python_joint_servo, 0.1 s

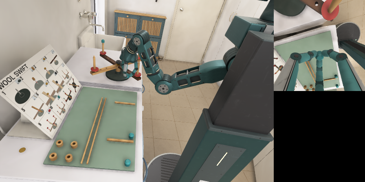R joints -83 49 103 -22 -114 -164, 181 487 156, 0 0 -100, -63 -78 0, 17, tips 0 -16 151, 14 8 152, -15 9 151. Torso joints 589. Base. Camera -607 378 621, 81 4 -58, 14 -98 12
arm.servo_j([-1.441, 0.849, 1.790, -0.376, -1.989, -2.863])
arm.gripper.move(0.017)
arm.move_thumb(0.000, -0.016, 0.151)
arm.move_index(0.014, 0.008, 0.152)
arm.move_middle(-0.015, 0.009, 0.151)
torso.move(0.589)
base.move(0.000, 0.000, 0.000)

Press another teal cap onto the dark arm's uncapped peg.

arm.servo_j([-1.437, 0.849, 1.786, -0.372, -1.986, -2.863])
arm.gripper.move(0.029)
arm.move_thumb(0.000, 0.014, 0.131)
arm.move_index(-0.024, -0.013, 0.117)
arm.move_middle(0.023, -0.011, 0.118)
base.move(-0.051, 0.002, -0.086)
